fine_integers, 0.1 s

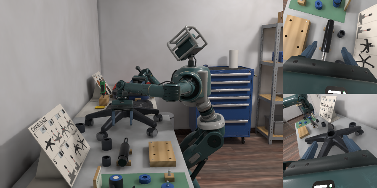R 434 -59 1007, 25 89 -37, 96 -27 1, 84. L 372 528 913, -11 56 -82, 98 19 0, 80. Base. Camera 13 1789 1326, 19 -96 -20, -98 -19 -3
43416,-5906,100694,-17166,-13083,-11691,8434,37173,52823,91348,-16709,-20241,-5273,8010,0,0,0

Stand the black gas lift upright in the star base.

43436,-5951,100674,-17171,-13080,-11688,8434,37078,53388,90919,-16712,-20190,-5338,8010,-10,14,0
